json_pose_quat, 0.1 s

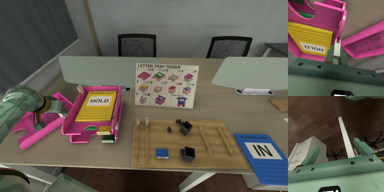R 169 -326 725, 41 0 -91, -2 100 -1, 110. L 336 530 947, 42 16 -90, -35 94 0, 15. Base. Head 20 44. Camera 134 28 1405, 68 25 -69, 34 -94 0
{"right": {"position": [0.169, -0.326, 0.725], "rotation": [0.211, -0.008, 0.977, -0.001], "gripper": 0.110}, "left": {"position": [0.336, 0.530, 0.947], "rotation": [0.225, -0.174, 0.958, 0.041], "gripper": 0.015}, "base": [0.000, 0.000, 0.000], "head": [0.349, 0.767]}

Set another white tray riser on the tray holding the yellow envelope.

{"left": {"position": [0.335, 0.532, 0.935], "rotation": [0.228, -0.177, 0.956, 0.047], "gripper": 0.000}, "head": [0.347, 0.769]}
